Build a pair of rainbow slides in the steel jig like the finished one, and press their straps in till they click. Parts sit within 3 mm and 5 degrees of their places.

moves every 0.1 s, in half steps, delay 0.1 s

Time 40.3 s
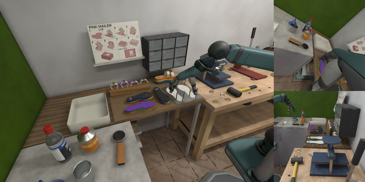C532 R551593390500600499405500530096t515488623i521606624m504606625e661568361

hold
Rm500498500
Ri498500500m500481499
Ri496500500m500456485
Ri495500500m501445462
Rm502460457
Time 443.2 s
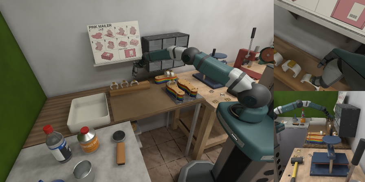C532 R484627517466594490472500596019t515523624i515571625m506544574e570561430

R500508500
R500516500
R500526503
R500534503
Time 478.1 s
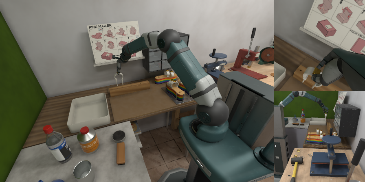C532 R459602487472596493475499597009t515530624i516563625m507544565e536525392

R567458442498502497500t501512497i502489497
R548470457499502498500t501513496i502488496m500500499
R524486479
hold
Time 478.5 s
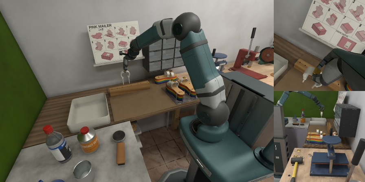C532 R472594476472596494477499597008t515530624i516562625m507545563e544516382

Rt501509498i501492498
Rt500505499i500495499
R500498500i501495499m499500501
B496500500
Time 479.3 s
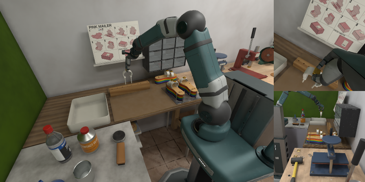C532 R477594477473596493476500597009t515530624i516563625m507544565e551516384

B459500503
B453500503
B447500503
B442500504
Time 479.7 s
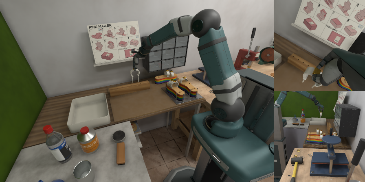C532 R494594480473596493476500597009t515530624i516563625m507544565e569516388

B438500504
B434500504
B431500504
B429499504
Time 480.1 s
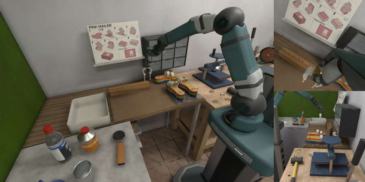C532 R519594486473596493475500597009t515530624i516563625m507544565e596516395

B428499504
B427500503
B427500502
B429500504
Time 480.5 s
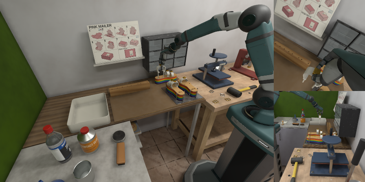C532 R548594492473596493474500596009t515530624i516563625m507544565e626516402

B431499505
B434499504
Rt501506499 B438500502
B442500501
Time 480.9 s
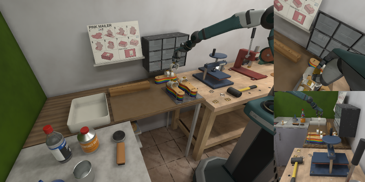C532 R574594498473596492472500596009t515530624i516563625m507544565e653516409

B447500503
B453500503
B460500502
B466500502
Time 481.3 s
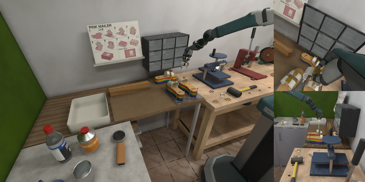C532 R595594503473596492472500596009t515530625i516563625m507544565e673516414

B473500502
B481500502
B489500501
hold
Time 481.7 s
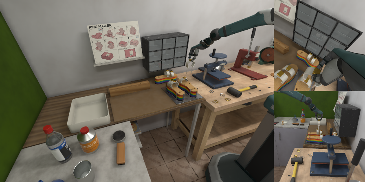C532 R604594506473596492471500596009t515530625i516563625m507544565e681516417

hold
hold
hold
hold
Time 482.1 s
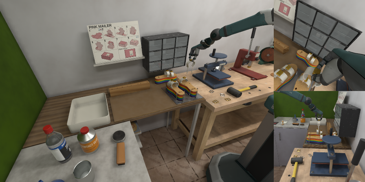C532 R604594506473596492471500596009t515530625i516563625m507544565e681516417

hold
hold
R499520498
R496544498497500500500
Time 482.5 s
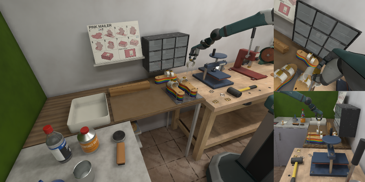C532 R604595506473596492471500596008t515530625i516563625m507544565e681516417

R492566496
R492574496
R495566496
R498548497
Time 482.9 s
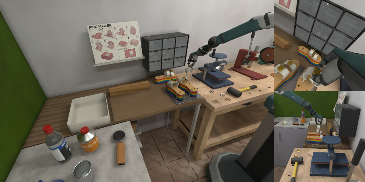C532 R603609505473596490471501596008t515530625i516563625m507544565e677520421

R499524498
hold
hold
R498506494498500501500
R496514491
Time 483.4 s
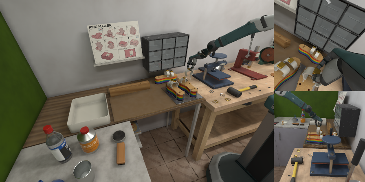C532 R603613505473596491471501596008t515530625i516563625m507544565e676520422

R496516491
R498516494t502506498
R499514498
R500512500
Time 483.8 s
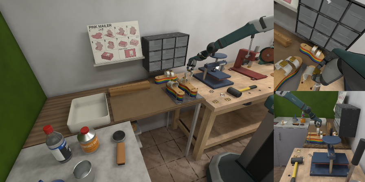C532 R602616503473596490471502596008t516530624i516563625m507544565e675521423

R500510500
R500510500
R500512500
R500514500
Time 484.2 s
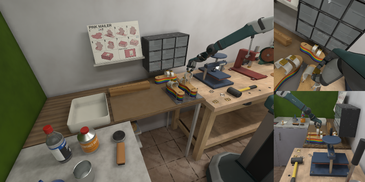C532 R602618503472596490471502596008t517530624i516563625m507544565e675522423

Rt499507498i500493498
Rt499508498i501492498m500501499
Rt498509498i501490497
Rt499510498i502489497m500501498
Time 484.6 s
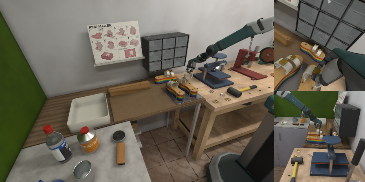C532 R602619503472596490471501596008t518530624i515563625m507545564e674522424

Rt499512497i502487496
R501496502
R501484504
R500474507
R499472506t499508498i501491498
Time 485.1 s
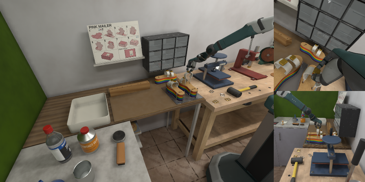C532 R602617504473596490471502596008t516531624i516563625m507545563e675521423

R500482503t499505499i500495499
Rm500500501
Rm500499502
hold
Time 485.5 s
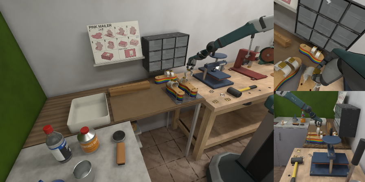C532 R602614504473596490471502596009t515530624i515563626m507545564e676521423

hold
R501504494502502503500
R502508489503502505500
R502508489503500505500
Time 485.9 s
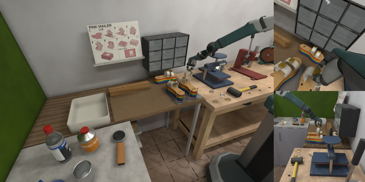C532 R602615503471595491472500596009t515530624i515563626m507544564e676520422

R500510493502500503500
R500512497
R500512500
R500512500
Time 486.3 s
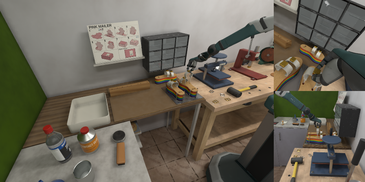C532 R602617503469595493472499596009t515530624i515563626m507544564e676521422

R500512500
R500512500
R500512500
hold
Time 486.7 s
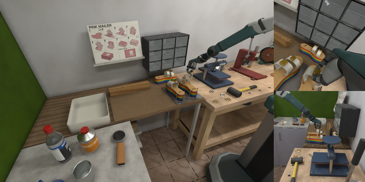C532 R602620503469595492472499596009t515530624i515563626m507544564e675521423

hold
hold
R500514500
R503530500
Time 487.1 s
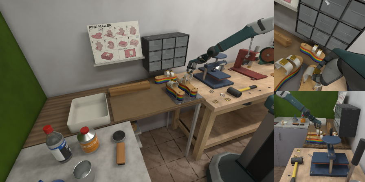C532 R602621502469595493472498596009t515530624i515563626m507544564e674522423

R503540500
R501542502
R501540502
R500538500
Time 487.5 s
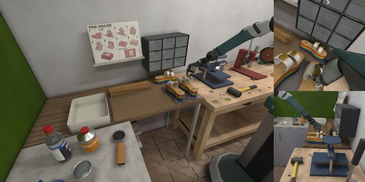C532 R602630503470595493472499596009t515530624i515563626m507544564e672525427

R502534499500500500500
R502532499
R502530499t501506498i501494498
R500536500t500507498
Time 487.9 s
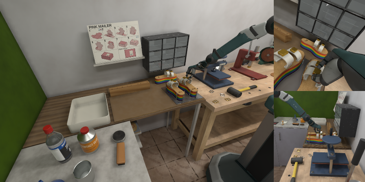C532 R602633503469595494472497596009t516530624i515563625m507544565e670527429

R500536500m500500501
Ri501491498m500500502
Rm500500501
Rt500502500i500499500
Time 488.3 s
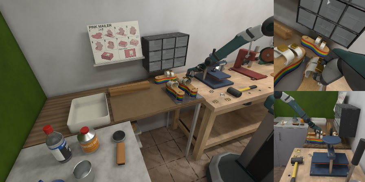C532 R602638503470595493472499596001t516535623i516558624m507544566e669529430

R500500500m500500499
Rt501502500i500499500
Rt501503500i500498500
R500500500
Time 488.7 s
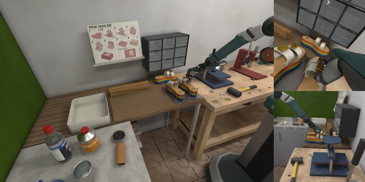C532 R602638503470595493472499596001t516535624i516559624m507544565e669529430

Ri500496499
Rt501504499
Rt500503499
hold
Rt500501500i500499500
